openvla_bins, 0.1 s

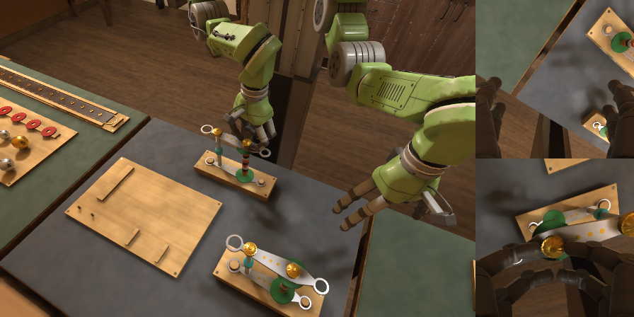R 35 -49 702, -1 64 77, -73 -53 43, 25, tips 18 -22 131, 18 18 131, -18 10 131, -18 -10 131. L 273 104 514, -1 63 77, -99 12 -11, 126, tips 18 74 147, 18 -74 147, -18 -74 147, -18 74 147. Base. Camera 1540, 1 -64 -77

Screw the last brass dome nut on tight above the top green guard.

128 128 128 128 128 128 49 128 129 128 128 128 128 128 128 128 128 128 128 128 128 128 128 128 128 255 128 128 128 128 128 128 128 128 128 128 128 128 128 128 128
